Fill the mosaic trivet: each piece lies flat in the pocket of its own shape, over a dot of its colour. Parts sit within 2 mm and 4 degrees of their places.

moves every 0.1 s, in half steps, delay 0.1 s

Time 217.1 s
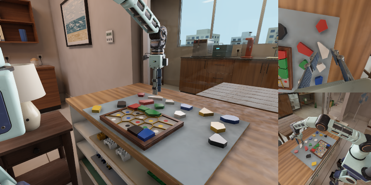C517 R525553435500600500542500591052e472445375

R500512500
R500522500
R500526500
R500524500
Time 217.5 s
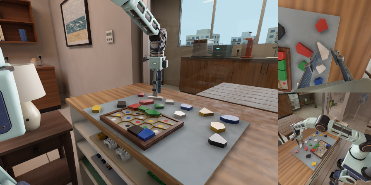C517 R525556435500600500542500591052e473447375

R500516500
R500508500500500500478
R500502500
R501500501
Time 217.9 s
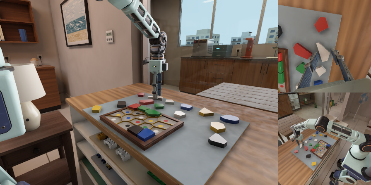C517 R525559435500600500542500591049e473449376

hold
hold
hold
hold
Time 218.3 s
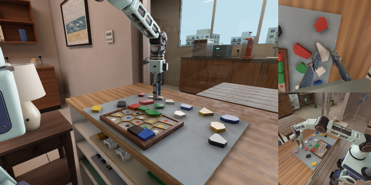C517 R525559435500600500542500591040e473450376

hold
R499492501
R500482500
R500472500
R499468499
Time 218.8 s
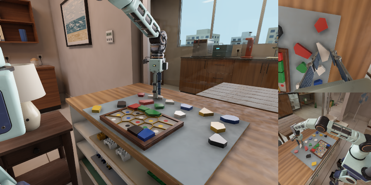C517 R525557435500600500542500591040e473448376

R489468486500502500500
R477472467500506500500
R463478447500510500500
R451488431499512501500
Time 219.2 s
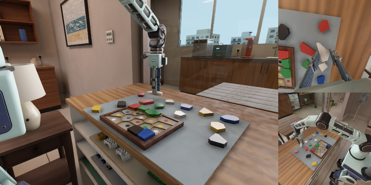C517 R523551432500600500544500590040e470439374

R446494422499512501500
R443498419499514501500
R441500418499514501500
R441500418497514500500
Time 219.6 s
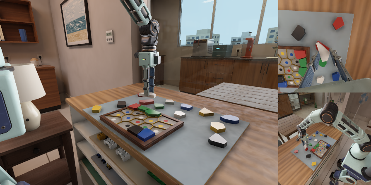C517 R512549416500600501552499585040e463423368

R443500419497514500500
R443500419499514501500
R443500419499514501500
R443500419497514503500
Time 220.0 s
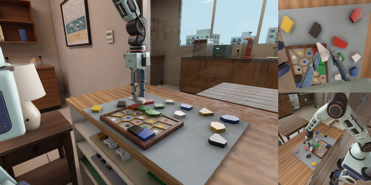C517 R499549398501600501561499579040e456411361

R443502419497514503500
R444502421499514501500
R447502424500514500500
R454504434499512501500
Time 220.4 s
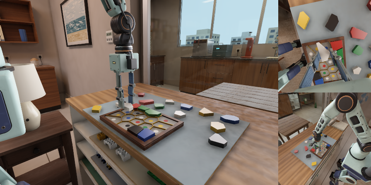C517 R486549381500600501569499572040e452403354

R466508452499508501500
R480508473499504501500
R492506488
R499504496
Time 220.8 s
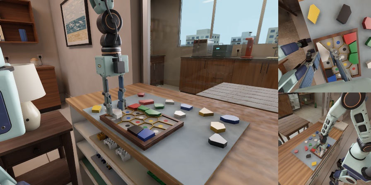C517 R478551370500600501574500567040e451399350

hold
hold
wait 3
R499504501500502500500
R497510503
